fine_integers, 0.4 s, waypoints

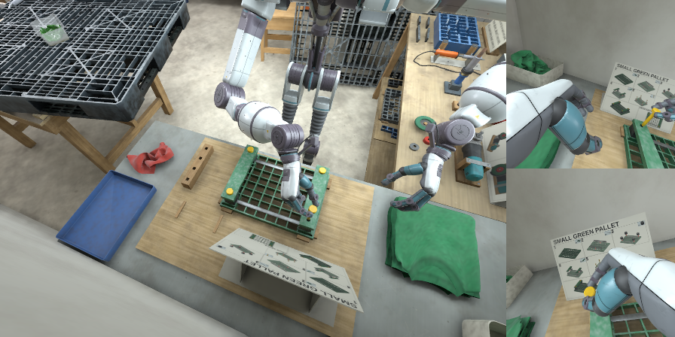R 689 175 985, 17 72 -68, 96 -26 -3, 11, tips 22 36 153, 24 78 155, 9 56 79. L 543 414 992, 32 -63 -71, -89 -46 1, 60, tips 21 -18 153, 30 -98 155, 6 -99 155. Base. Camera 1027 136 1726, -48 -23 -85, -37 93 -5
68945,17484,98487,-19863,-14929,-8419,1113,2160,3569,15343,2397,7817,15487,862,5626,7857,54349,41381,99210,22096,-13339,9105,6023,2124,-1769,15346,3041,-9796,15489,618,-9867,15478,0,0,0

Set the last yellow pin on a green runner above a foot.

68962,17575,95685,-19866,-14928,-8425,0,2460,4968,14943,2573,6517,15108,863,5628,7846,54351,41417,99177,22096,-13338,9105,6078,2123,-1747,15348,3037,-9722,15491,621,-9873,15474,4,-6,-1
